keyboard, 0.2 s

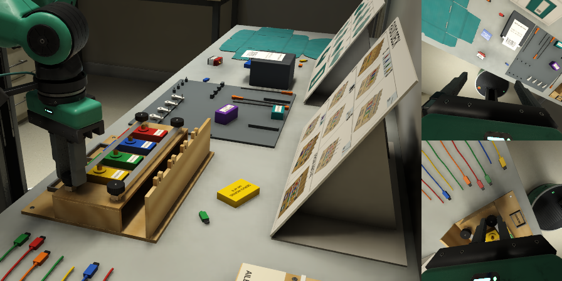R -196 354 616, 0 100 1, -80 0 60, 25. L 35 113 1409, 0 100 0, 0 0 -100, 110. Base. Camera 431, 1 43 90, 100 -3 0

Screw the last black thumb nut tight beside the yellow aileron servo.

R> e25 x8
